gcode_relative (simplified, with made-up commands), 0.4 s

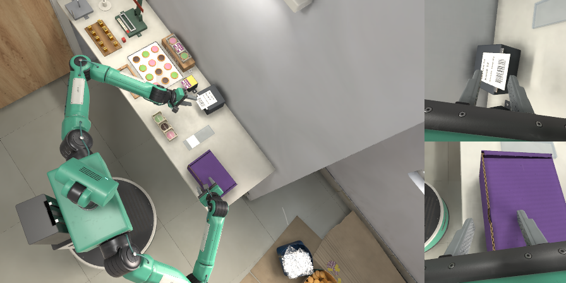R 536 -96 87, 10 66 -75, 93 22 31, 66. L 655 317 134, 80 -26 -55, -58 -5 -82, 40. Base. Camera 222 -253 1762, 25 19 -95, 89 -43 15

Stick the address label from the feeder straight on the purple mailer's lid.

T1 G91 G1 X-0.1 Y0.5 Z33.9 A-0.5 B0.2 C0.0 S65.7
